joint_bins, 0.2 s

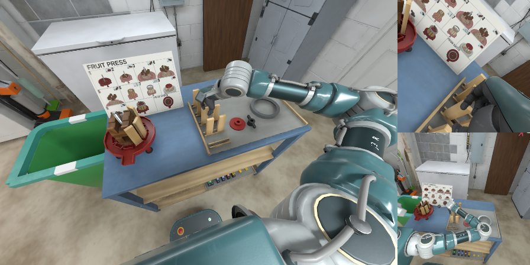R joints 79 69 -78 127 62 -68 48, 487 -182 184, 0 0 -100, 97 23 0, 14, tips 15 27 124, 15 68 126, 6 43 72, -10 41 66, -22 40 59. Torso joints 709. Base. Head -18 55. Camera 121 -27 589, 54 -18 -82, -32 -95 0

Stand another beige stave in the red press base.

125 150 124 131 119 130 143 37 128 128 128 128 128 128 128 128 128 128 128 128 128 128 128 129 128 128 128 128 128
